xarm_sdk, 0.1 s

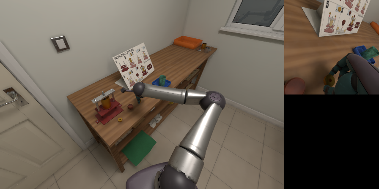R 590 2 44, 0 0 -100, 95 -32 0, 13, tips 15 26 124, 15 65 126, 6 44 66, -10 40 59, -21 40 53. Base. Camera 22 131 649, 70 -19 -68, -26 -97 0
arm.set_servo_cartesian([590.3, 2.1, 43.5, -179.9, 0.0, 71.2])
arm.set_gripper_position(116)
arm.move_thumb(15.2, 26.4, 124.2)
arm.move_index(14.9, 65.0, 125.8)
arm.move_middle(6.5, 44.0, 66.3)
arm.move_ring(-9.6, 40.3, 58.6)
arm.move_little(-21.4, 39.9, 53.4)
base.move(0.0, 0.0, 0.0)

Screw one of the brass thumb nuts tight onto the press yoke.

arm.set_servo_cartesian([590.4, 2.2, 46.1, -179.8, 0.0, 71.2])
arm.set_gripper_position(0)
arm.move_thumb(16.2, 40.8, 120.5)
arm.move_index(17.2, 50.6, 121.5)
arm.move_middle(6.5, 43.9, 64.0)
arm.move_ring(-9.7, 40.8, 57.6)
arm.move_little(-21.1, 40.4, 52.3)
base.move(0.2, 0.0, 0.0)
